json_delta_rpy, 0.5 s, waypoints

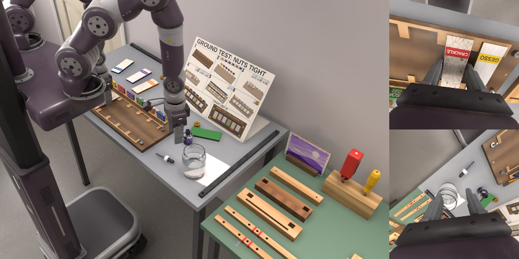R 241 -409 1001, 0 0 -100, 42 91 0, 55. L 277 95 852, -1 0 -100, 0 100 0, 55. Base. Camera -353 -1056 1828, 54 50 -68, 70 -72 2

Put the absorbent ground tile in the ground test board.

{"right": {"position": {"x": 0.1, "y": -0.1, "z": -0.1}}, "left": {"position": {"x": 15.8, "y": 5.7, "z": 41.1}, "rotation": {"roll": 0.0, "pitch": -0.1, "yaw": 0.0}}}
